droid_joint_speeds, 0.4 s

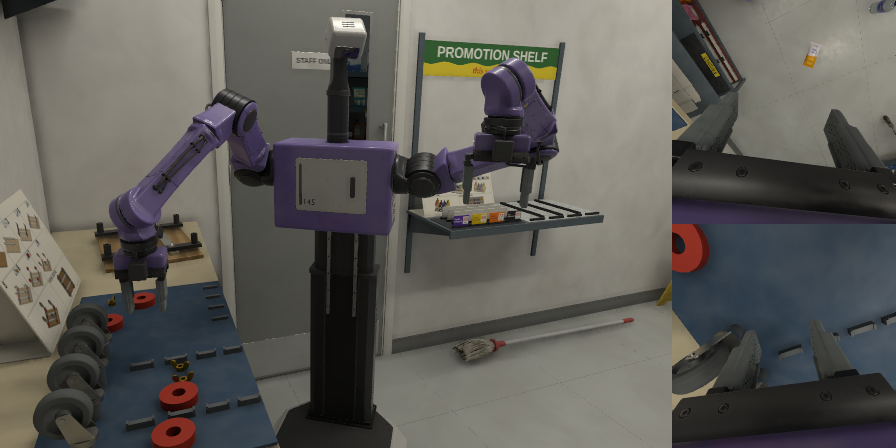R joints 130 -12 -19 83 43 -66 -24, 563 -293 112, -6 -3 -100, -38 92 0, 54. L joints 151 68 55 98 58 142 151, 437 392 357, 0 0 -100, 0 100 0, 94. Torso joints 779. Base. Camera 1355 276 550, -94 -20 -27, -21 98 2

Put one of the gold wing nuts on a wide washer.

[-0.46, -0.04, 0.25, -0.92, -0.16, -0.30, 0.35, 0.43, 0.00, 0.00, 0.00, 0.00, 0.00, 0.00, 0.00, 0.00, 0.000, 0.000, 0.000, 0.000]
